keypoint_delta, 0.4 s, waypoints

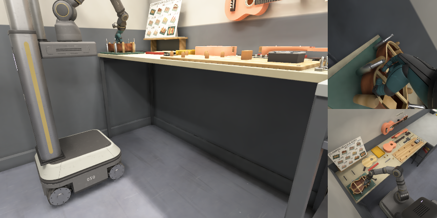R -342 5 1562, 9 100 1, -60 5 80, 13, tips 14 21 90, 15 56 92, 6 37 61. Base. Camera 877, 0 32 95, 100 1 0

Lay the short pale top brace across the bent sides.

R511459487503499496497499503t501500500i500500500m500500501 B500500500
